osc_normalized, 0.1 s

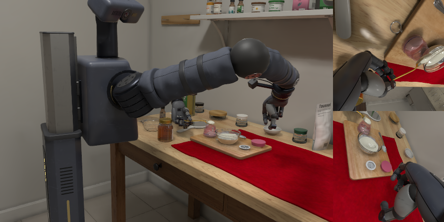R 573 -223 908, 0 0 -100, 47 88 0, 34, tips 16 13 110, 15 81 110, 6 44 74, -10 40 66, -22 39 60. L 452 136 849, -15 -99 -7, -5 -6 100, 0, tips 16 -38 124, 23 -49 123, 5 -49 122, -10 -40 66, -21 -39 60. Base. Camera -241 -1083 1230, 42 88 -23, 90 -43 2

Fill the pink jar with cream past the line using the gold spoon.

[0.000, 0.000, 0.000, 0.000, 0.000, 0.000, 0.30, 0.000, 0.000, 0.000, 0.000, 0.000, 0.000, 0.000, 0.000, 0.000, 0.000, 0.000, 0.000, 0.000, 0.000, 0.000, 0.007, 0.026, 0.030, 0.177, 0.011, -0.059, 0.99, 0.000, 0.000, 0.000, 0.000, 0.000, 0.000, 0.000, 0.000, 0.000, 0.000, 0.000, 0.000, 0.000, 0.000, 0.000, 0.000, 0.000, 0.000]
